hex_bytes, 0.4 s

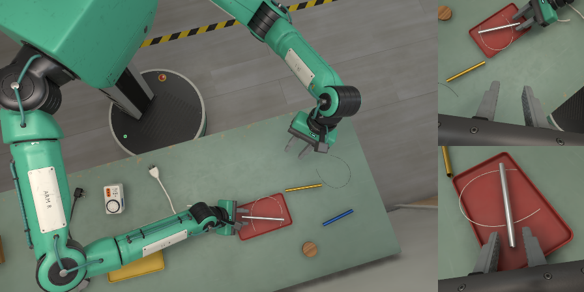R 87 1002 -72, 68 73 -5, -7 0 -100, 32. L 216 772 129, -25 88 -40, -87 -3 49, 32. Camera 1824, 0 98 18, 100 0 0

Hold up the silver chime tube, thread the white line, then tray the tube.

88A7FF753800800800B548027F5800800800800B52
